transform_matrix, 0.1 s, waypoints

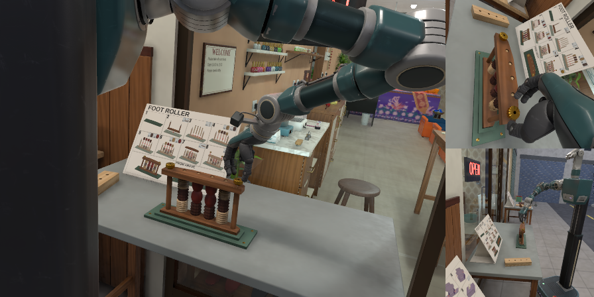R 384 -283 191, -2 -2 -100, 84 54 -3, 41, tips 15 19 124, 24 75 125, 6 75 125, -10 40 66, -22 39 59. Base. Camera -457 -191 504, 96 -5 -28, -3 -100 9
matrix: -0.537 0.843 -0.021 0.384 0.844 0.537 -0.015 -0.283 -0.001 -0.026 -1.000 0.191; gripper: 0.041; thumb: 0.015 0.019 0.124; index: 0.024 0.075 0.125; middle: 0.006 0.075 0.125; ring: -0.010 0.040 0.066; little: -0.022 0.039 0.059
base: 0.000 0.000 0.000

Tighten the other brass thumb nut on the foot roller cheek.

matrix: -0.533 0.846 -0.021 0.384 0.846 0.533 -0.015 -0.287 -0.002 -0.026 -1.000 0.181; gripper: 0.024; thumb: 0.015 0.030 0.124; index: 0.024 0.064 0.125; middle: 0.006 0.064 0.125; ring: -0.010 0.041 0.064; little: -0.021 0.039 0.059
